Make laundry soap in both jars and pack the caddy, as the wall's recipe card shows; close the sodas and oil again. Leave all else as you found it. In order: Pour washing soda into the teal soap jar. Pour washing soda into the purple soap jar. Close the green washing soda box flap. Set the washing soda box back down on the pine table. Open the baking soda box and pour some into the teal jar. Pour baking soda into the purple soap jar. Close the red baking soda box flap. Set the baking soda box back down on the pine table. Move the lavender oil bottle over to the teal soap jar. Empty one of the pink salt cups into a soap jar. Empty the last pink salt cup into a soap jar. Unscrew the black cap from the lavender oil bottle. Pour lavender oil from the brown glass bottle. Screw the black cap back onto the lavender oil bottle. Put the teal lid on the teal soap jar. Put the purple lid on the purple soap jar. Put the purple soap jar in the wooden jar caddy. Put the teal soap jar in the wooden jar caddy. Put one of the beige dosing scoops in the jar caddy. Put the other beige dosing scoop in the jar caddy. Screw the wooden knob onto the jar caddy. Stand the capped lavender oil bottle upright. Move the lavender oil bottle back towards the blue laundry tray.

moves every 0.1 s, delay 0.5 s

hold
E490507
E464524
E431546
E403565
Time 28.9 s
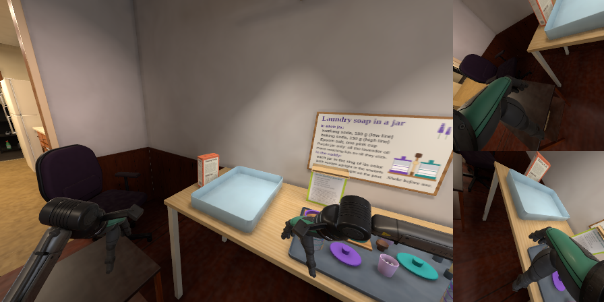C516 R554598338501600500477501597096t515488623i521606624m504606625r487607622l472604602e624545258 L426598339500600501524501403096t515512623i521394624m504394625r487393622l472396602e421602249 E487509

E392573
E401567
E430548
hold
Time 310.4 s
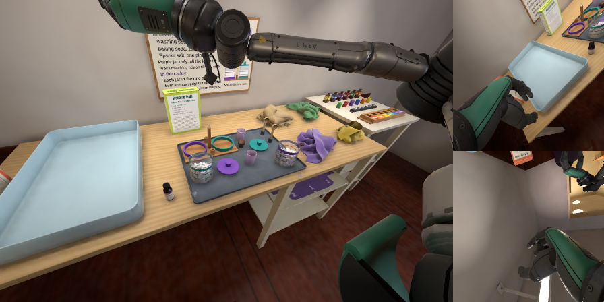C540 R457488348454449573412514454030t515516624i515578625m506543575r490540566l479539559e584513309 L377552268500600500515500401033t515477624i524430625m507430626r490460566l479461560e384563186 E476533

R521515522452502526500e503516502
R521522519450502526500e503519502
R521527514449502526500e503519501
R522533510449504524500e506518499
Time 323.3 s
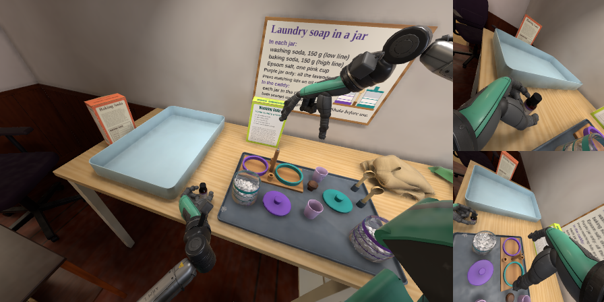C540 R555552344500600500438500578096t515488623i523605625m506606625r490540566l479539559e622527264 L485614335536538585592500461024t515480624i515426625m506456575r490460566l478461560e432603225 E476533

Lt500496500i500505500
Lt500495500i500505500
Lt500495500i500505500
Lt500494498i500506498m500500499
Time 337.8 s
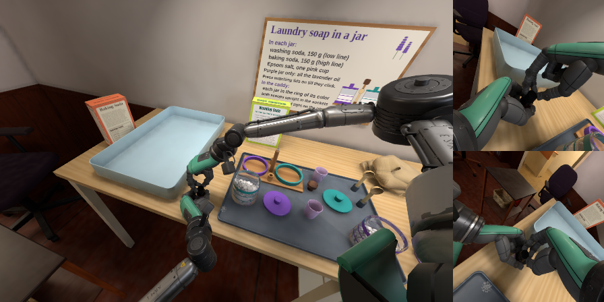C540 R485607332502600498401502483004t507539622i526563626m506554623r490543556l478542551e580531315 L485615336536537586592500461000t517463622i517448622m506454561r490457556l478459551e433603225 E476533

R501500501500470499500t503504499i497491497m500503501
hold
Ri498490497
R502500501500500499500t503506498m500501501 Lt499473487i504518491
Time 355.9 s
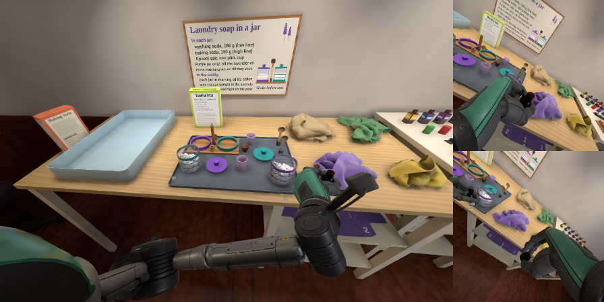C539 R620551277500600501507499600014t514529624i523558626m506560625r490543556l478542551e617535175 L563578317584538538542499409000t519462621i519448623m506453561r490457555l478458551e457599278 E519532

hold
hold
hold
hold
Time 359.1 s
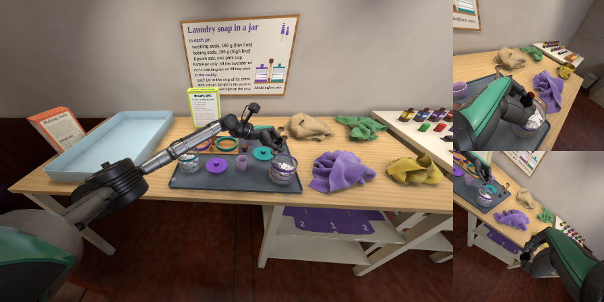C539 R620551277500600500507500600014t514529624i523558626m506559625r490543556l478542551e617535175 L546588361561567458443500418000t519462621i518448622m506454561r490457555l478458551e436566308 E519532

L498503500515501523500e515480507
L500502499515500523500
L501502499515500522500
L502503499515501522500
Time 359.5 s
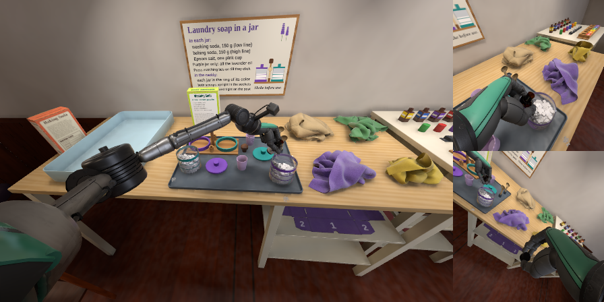C539 R620551277500600500507499600014t514529624i523558626m506559625r490543556l478542551e617535175 L544591362536590476444500417000t519462621i518448622m506454561r490457555l478458551e438558312 E519532

L501503499515501523500
Rt502510498 L502502498515500523500
L503502498515500522500e530487498
L504500497515501522500
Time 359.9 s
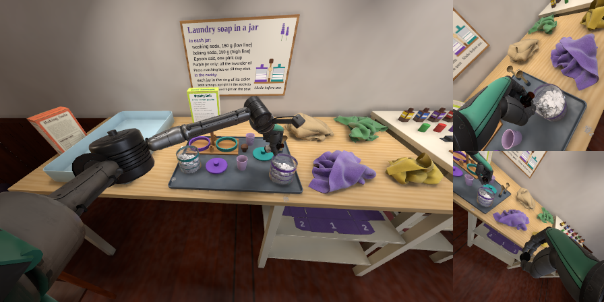C539 R620551277500600500507499600014t514529624i523558626m506559625r490543556l478542551e617535175 L542592363503600498444500417000t519462621i518448622m506454561r490457555l478458551e446550314 E519532

L505497496515501522500
L505497496515500523500
L505497496515500523500
L506496496515500522500
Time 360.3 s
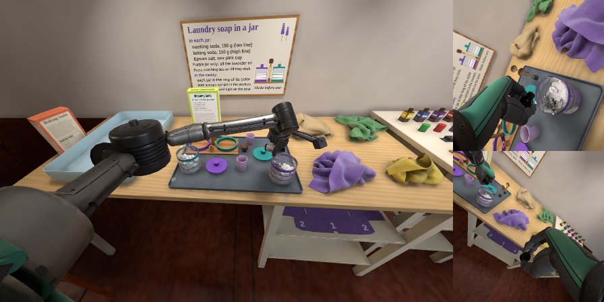C539 R620551277500600500507500600014t515529624i523558626m506559625r490543556l478542551e617535175 L542593364470593520444500417000t519462621i518448622m506454561r490457555l478458551e458546314 E519532

L505497497515501521500e530507486
L504498497512501518500e523513487
L503499497509500513500e516513489
L501499499505500507500
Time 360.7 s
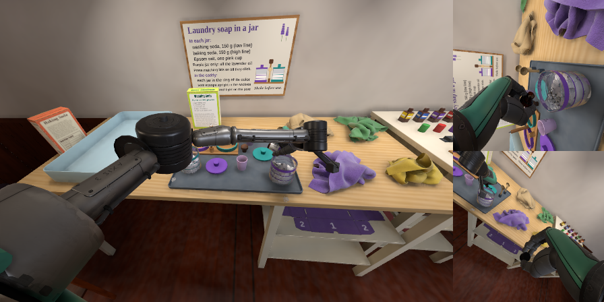C539 R620551277500600500507500600014t515529624i523558626m506559625r490543556l478542551e617535175 L543592363442571539444500417000t519462621i518448622m506454561r490457555l478458551e473543311 E519532

hold
hold
hold
hold
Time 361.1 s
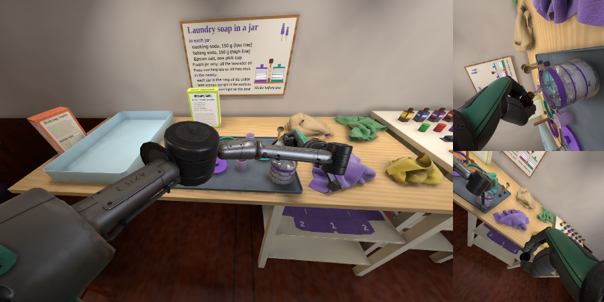C539 R620551277500600500507500600014t515529624i523558626m506559625r490543556l478542551e617535175 L544589362427546550444500417000t519462621i518448622m506454561r490457555l478458551e484547305 E519532

hold
hold
L500499500
hold
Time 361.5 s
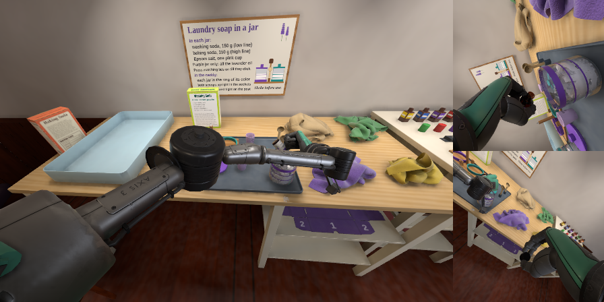C539 R620551277500600501507499600014t515529624i523558626m506559625r490543556l478542551e617535175 L544589362426543551444500417000t519462621i518448622m506454561r490457555l478458551e484547305 E519532

hold
hold
hold
hold
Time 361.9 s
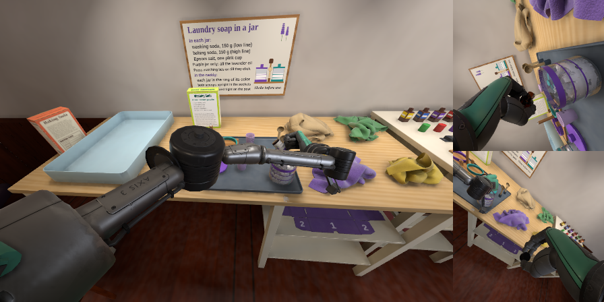C539 R620551277500600501507499600014t515529624i523558626m506559625r490543556l478542551e617535175 L544589362426543551444500417000t519462621i518448622m506454561r490457555l478458551e484547305 E519532

hold
hold
Lt500473487
hold
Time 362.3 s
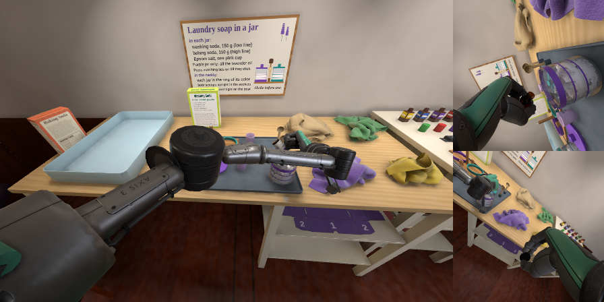C539 R620551277500600501507499600014t515529624i523558626m506559625r490543556l478542551e617535175 L544589362426543551444500417000t519462621i518448622m506454561r490457555l478458551e484547305 E519532

hold
hold
L500500500500500499500
L499500500497500496500e494505503
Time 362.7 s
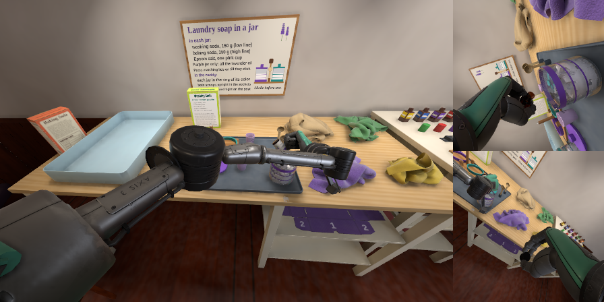C539 R620551277500600501507499600014t515529624i523558626m506559625r490543556l478542551e617535175 L544589362426544551444500417000t519462621i518448622m506454561r490457555l478458551e484547305 E519532

L498501500494500492500
L496502502490500486500e479507510
L495502503487500480500e471506512
L493502504484500476500
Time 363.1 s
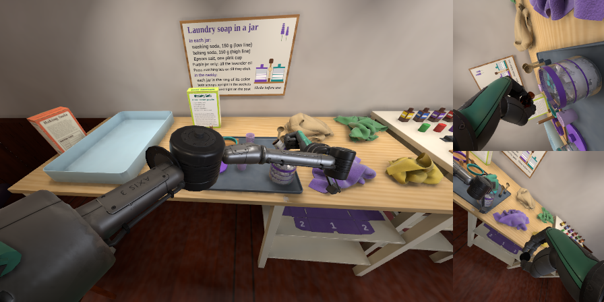C539 R620551277500600501507499600014t515529624i523558626m506559625r490543556l478542551e617535175 L544589362426544551444501417000t519462621i518448622m506454561r490457555l478458551e484547305 E519532

L493502504483499475500
L494502503483499475500
L495501503483500474500
L496499503482500474500
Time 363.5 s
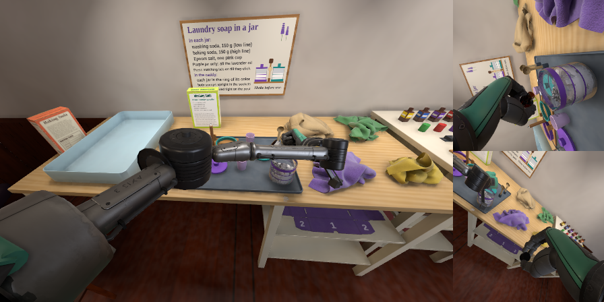C539 R620551277500600501507499600014t515529624i523558626m506559625r490543556l478542551e617535175 L543591362437564543443500418000t519462621i518448622m506454561r490457555l478458551e475550308 E519532

L496498502482500474500e469511501
L498496501483499474500e471511499
L498496501483499474500e474514497
L499496500482500474500e477516495
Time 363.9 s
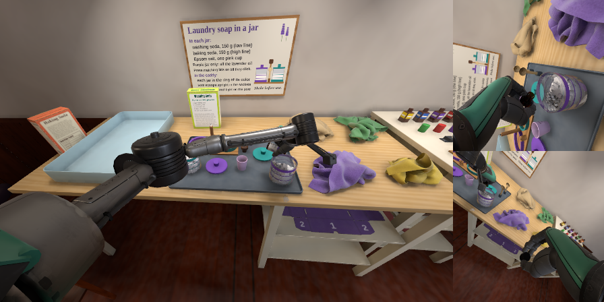C539 R620551277500600501507499600014t515529624i523558626m506559625r490543556l478542551e617535175 L542593363467592523444501417000t519462621i518448622m506454561r490457555l478458551e460554312 E519532

L500496500482500474500
L501495499483499474500
L502496499483499474500
L503495498483500475500
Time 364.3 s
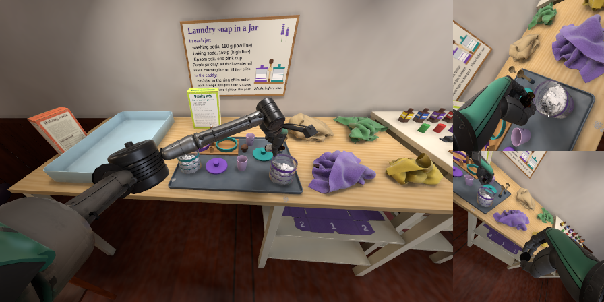C539 R620551277500600501507499600014t515529624i523558626m506559625r490543556l478542551e617535175 L542592363505600497444500417000t519462621i518448622m506454561r490457555l478458551e448560312 E519532

L503494498484500476500
L503490498486499480500
L502486499490500485500
L501485499495500492500
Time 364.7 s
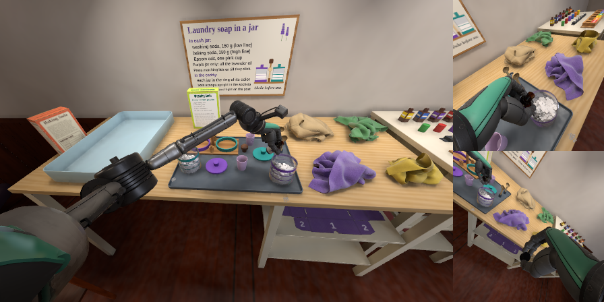C539 R620551277500600501507499600014t515529624i523558626m506559625r490543556l478542551e617535175 L544590362542586472444500417000t519462621i518448622m506454561r490457555l478458551e441568308 E519532

L501488499498500497500t499473487
L501492499
hold
hold
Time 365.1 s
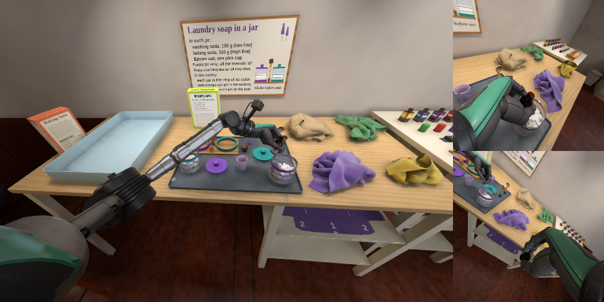C539 R620551277500600501507499600014t515529624i523558626m506559625r490543556l478542551e617535175 L546585360564563456444500417000t519462621i518448622m506454561r490457555l478458551e440574305 E519532

hold
hold
B501500502
B503502509
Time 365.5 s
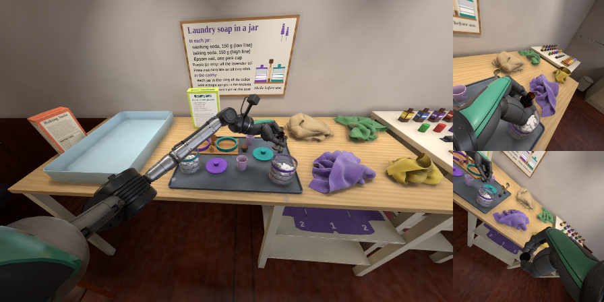C539 R620551277500600501507499600014t515529624i523558626m506559625r490543556l478542551e617535175 L547581360566560455444500417000t518462622i518448622m506454561r490457555l478458551e440573305 E519532

B506503518
B508505528
B511507537
B514509546
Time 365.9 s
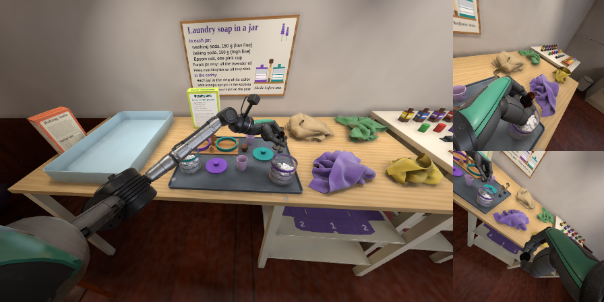C539 R620551277500600501507499600014t515529624i523558626m506559625r490543556l478542551e617535175 L547581360566560455444500417000t518462622i518448622m506454561r490457555l478458551e440573305 E519532

B517510553
B519511560
B520512566
B522514572
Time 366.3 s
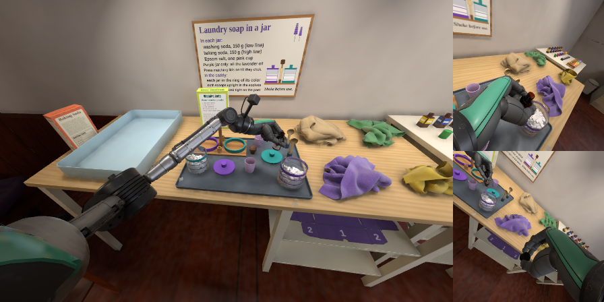C539 R620551277500600501507499600014t515529624i523558626m506559625r490543556l478542551e617535175 L547581360566560455444500417000t518462622i518448622m506454561r490457555l478458551e440573305 E519532

B523515576
B524515579
B524516580
B524516581
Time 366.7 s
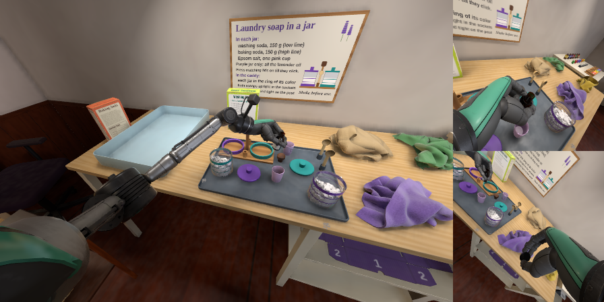C539 R620551277500600501507499600014t515529624i523558626m506559625r490543556l478542551e617535175 L546581360566560455444500417000t518462622i518448622m506454561r490457555l478458551e440573305 E519532

B524515580
B524515578
B523515575
B522514571
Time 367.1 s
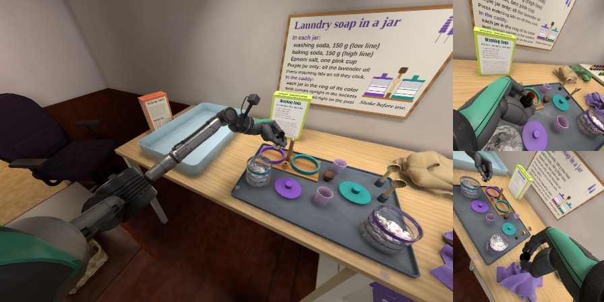C539 R620551277500600500507500600014t515529624i523558626m506559625r490543556l478542551e617535175 L546581360566560455444500417000t518462622i518448622m506454561r490457555l478458551e440573305 E519532

B520512566
L499499499 B518511560
B516510553
B514508545
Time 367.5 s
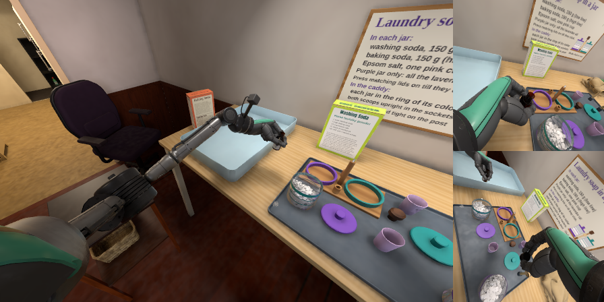C539 R620551277500600500507500600014t515529624i523558626m506559625r490543556l478542551e617535175 L546581360566560455444500417000t518462622i518448622m506454561r490457555l478458551e440573305 E519532

B511507536
B508505527
B506503518
hold
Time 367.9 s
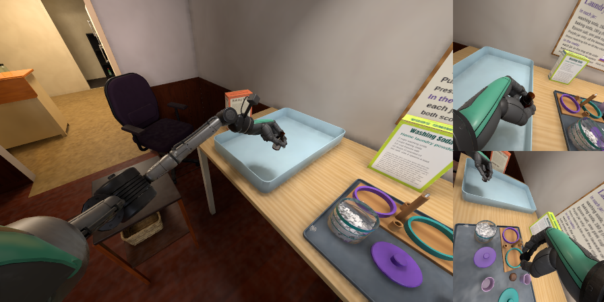C539 R620551277500600500507500600014t515529624i523558626m506559625r490543556l478542551e617535175 L546581360566560455444500417000t518462622i518448622m506454561r490457555l478458551e440573305 E519532

hold
hold
hold
hold
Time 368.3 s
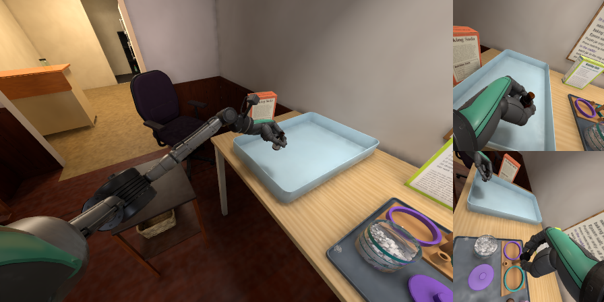C539 R620551277500600500507500600014t515529624i523558626m506559625r490543556l478542551e618535175 L546581360566560455444500417000t518462622i518448622m506454561r490457555l478458551e440573305 E519532

hold
Ri500495498
hold
hold
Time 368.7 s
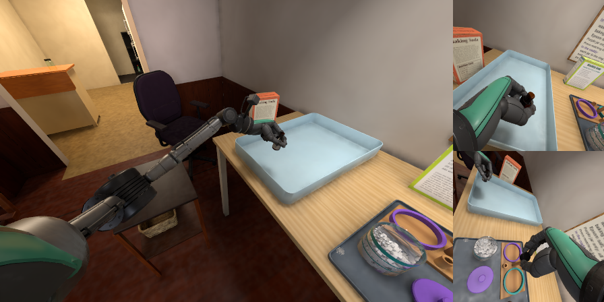C539 R620551277500600501507499600014t515529624i523558626m506559625r490543556l478542551e617535175 L546581360566560455444500417000t518462622i518448622m506454561r490457555l478458551e440574305 E519532

hold
hold
E493501
E472505
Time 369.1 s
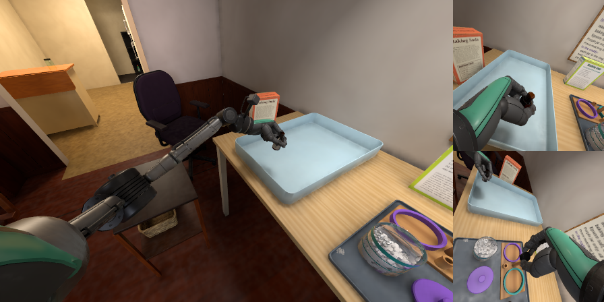C539 R620551277500600500507499600014t515530624i524559625m506560625r490543556l478542551e617535175 L546581360566560455444500417000t518462622i518448622m506454561r490457555l478458551e440573305 E519532

E440510
E407515
E379520
E362522
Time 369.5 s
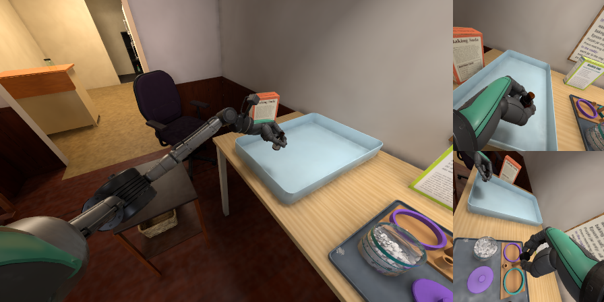C539 R620551277500600501506499600014t515530624i525559625m506560625r490543556l478542551e618535175 L546581360566560455444500417000t518462622i518448622m506454561r490457555l478458551e440573305 E519532

E359523
E369522
E391518
E424513
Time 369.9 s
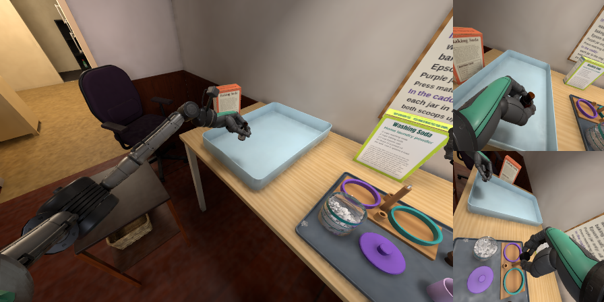C543 R596549314500600501473499596014t515530624i525559625m506560625r490543556l478542551e628534217 L499580369577560479474500403000t518462622i518448622m506454561r490457555l478458551e418572282 E499535

hold
hold
hold
hold
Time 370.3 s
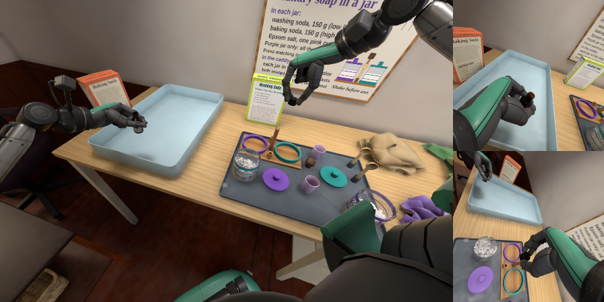C547 R534548354500600501425499567014t515530624i525559625m506560625r490543556l478542551e612532290 L423578347576560525531500405000t518462622i518448622m506454561r490457555l478458551e401571229 E466541

hold
hold
hold
hold
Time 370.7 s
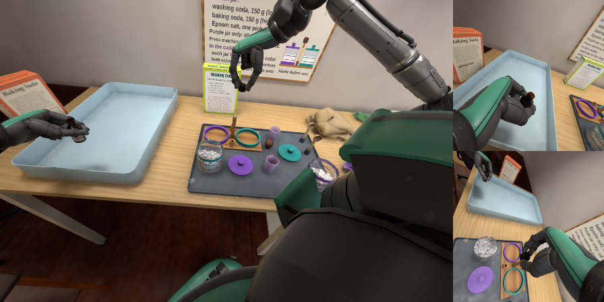C547 R515548358500600500417499555014t515530624i525559625m506560625r490543556l478542551e602532305 L406578335572560535544500410000t518462622i518448622m506454561r490457555l478458551e402570216 E458542

hold
hold
hold
hold
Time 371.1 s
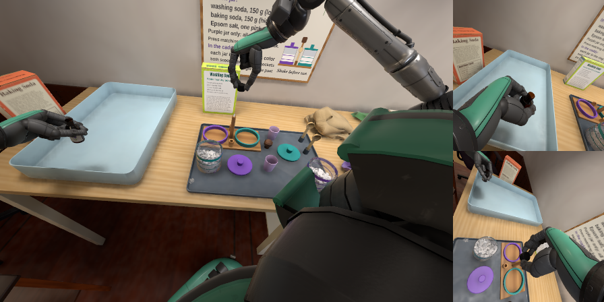C547 R515548358500600500417499555014t515530624i525559625m506560625r490543556l478542551e602532306 L406578335572560535544500410000t518462622i518448622m506454561r490457555l478458551e402570215 E458542

R498503500500496498500 L509499499496496501500
R495507500501490495500 L520499499492490503500
R491514500501483493500 L534499498486484505500e502503500
R487520499501477491500 L544499498482478507500e507503512
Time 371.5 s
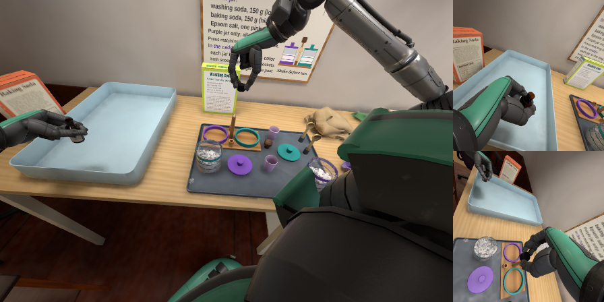C547 R515548358500600500417499555014t515530624i525559625m506560625r490543556l478542551e602532306 L406578335572560535544500410000t518462622i518448622m506454561r490457555l478458551e402570215 E458542

R484526498501472491500t502510497i498493498 L551498498483473507500
R482531497500469492500t503512497m500496499 L553498498487472506500
R481535495499467495500t503513496i498492497m500495498 L551501496499473503500
R481538492497467498500i498491497 L548505495513474501500
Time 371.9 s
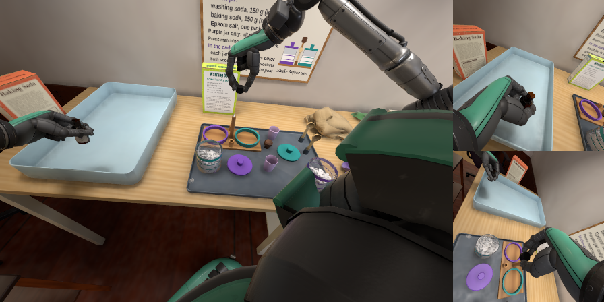C547 R513551358506600502410505543014t515530624i525559625m506560625r490543556l478542551e600531309 L414578335564567537556492418000t518462622i518448622m506454561r490457555l478458551e402570215 E458542

R483541489496469502500 L544517494521477499500
R486543488495470505500t501513496 L541528494525480498500e530537488
R490543488494474507500 L537540495524483499500e533535485
R492540488494478508500 L533548496521485499500e536532486
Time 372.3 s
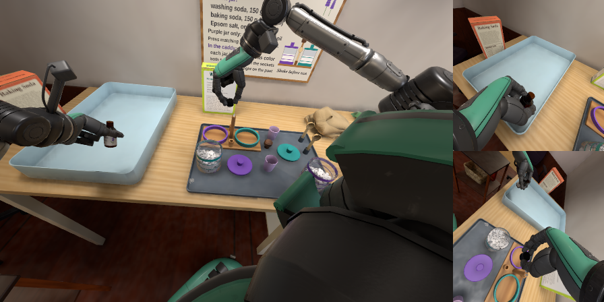C548 R506564357516599507401516499014t516530624i524559626m506560625r490543556l478542551e592531317 L434578334541577548585487449000t518462622i518448622m506454561r490457555l478458551e407573223 E458542

R496530491495484507500 L525548497517488499500e532524489
R498520494497490505500 L516544497512492499500e524516492
R499509497499495503500 L508534498e514509494
L502525499e506504496
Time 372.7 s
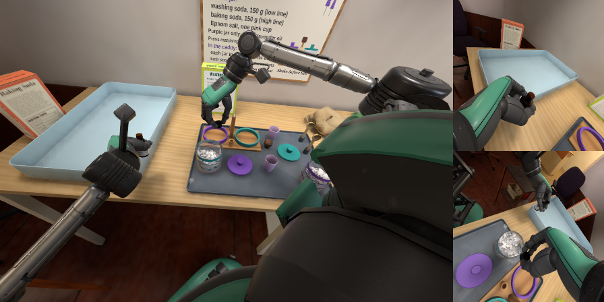C547 R499583352508600505411509455013t516530624i524559626m506559625r490543556l478542551e587533322 L451589333522554581597498475000t518462622i518448622m506454561r490457555l478458551e420588219 E458542

L499517499e503502498
L499512499e502501499
L500508500e501501500
L500505500
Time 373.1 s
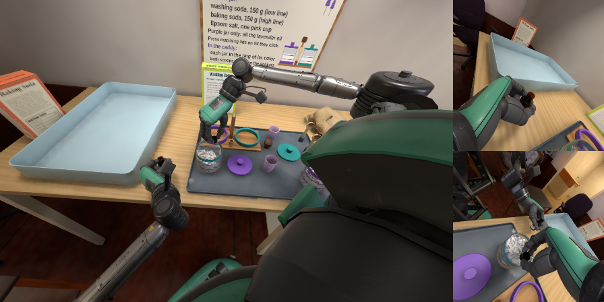C547 R497593349499600500420500440013t516530624i524559626m506559625r490543556l478542551e585535323 L459607332512538592599500487000t518462622i518448622m506454561r490457555l478458551e431595215 E458542

hold
hold
hold
hold
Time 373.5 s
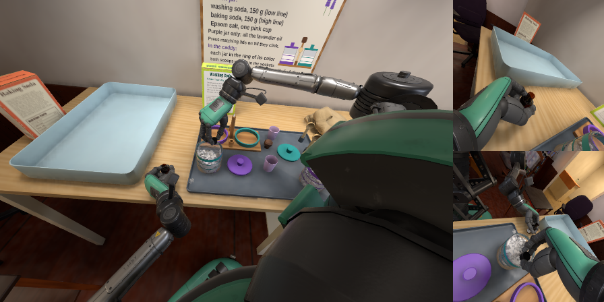C547 R498593349499600500420500440013t516530624i524559626m506559625r490543556l478542551e585535323 L459612332512538592599500487000t518462622i518448622m506454561r490457555l478458551e432596215 E458542

R500500500499500500500
hold
Re500506499
hold
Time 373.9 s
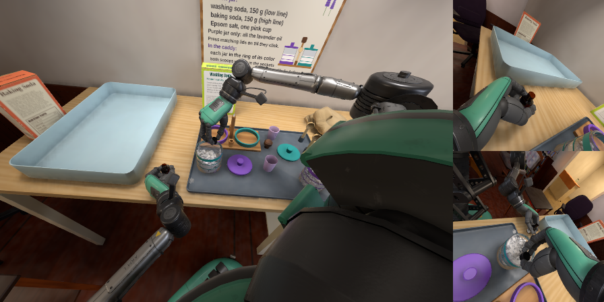C547 R498593349499600500420500440013t516530624i524559626m506559625r490543556l478542551e585535323 L459612332512538592599500487000t519462621i518448622m506454561r490457555l478458551e432596215 E458542

Re501508498
hold
Re501509498
R499499500
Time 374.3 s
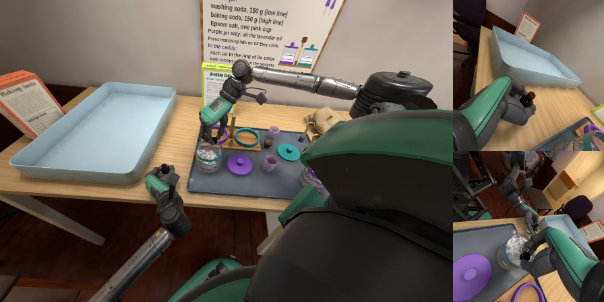C547 R498592349499600500420499440013t516530624i524559626m506559625r490543556l478542551e585536323 L459612332512538592599500487000t519462621i518448622m506454561r490457555l478458551e432596215 E458542

Re501510498
Re501510498
R500501500e500512498
Re499513498
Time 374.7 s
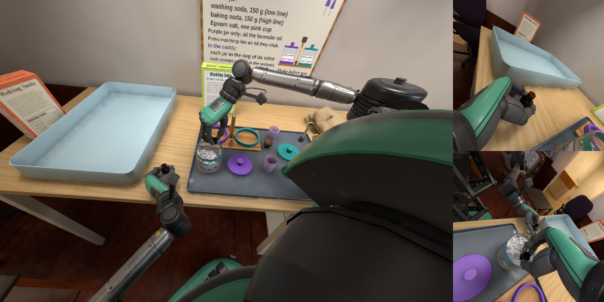C547 R497592349499600500420499440013t516530624i524559626m506559625r490543556l478542551e585539323 L459613332512538592599500487000t519462621i518448622m506454561r490457555l478458551e432596215 E458542

Re498515498
Re499516497
R500500500e497521496
Re497518497
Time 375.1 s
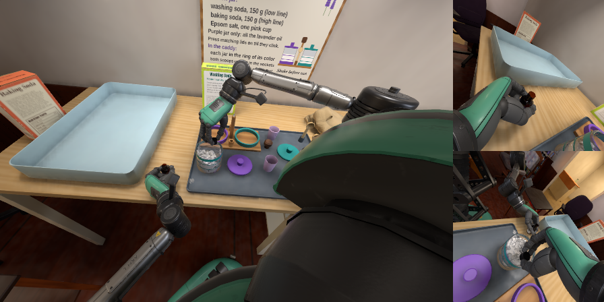C547 R497593349499600500420499440013t516530624i524559626m506559625r490543556l478542551e585543322 L459613332512538592599500487000t519462621i518448622m506454561r490457555l478458551e432596215 E458542

hold
hold
hold
Rt500513497m500496499
